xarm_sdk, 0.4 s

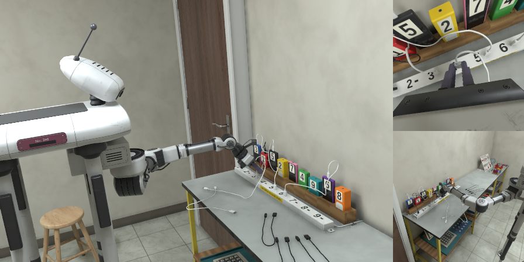R 913 256 105, 65 -10 -76, -16 -99 -1, 16. Base. Camera 29 -1390 822, 32 91 -26, 93 -35 -10
arm.set_servo_cartesian([912.8, 255.5, 105.2, -179.5, -40.8, -9.2])
arm.set_gripper_position(122)
base.move(0.0, 0.0, 0.0)

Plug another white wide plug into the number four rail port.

arm.set_servo_cartesian([924.6, 242.2, 70.5, -179.8, -48.2, -0.3])
arm.set_gripper_position(3)
base.move(0.1, 0.1, 0.0)
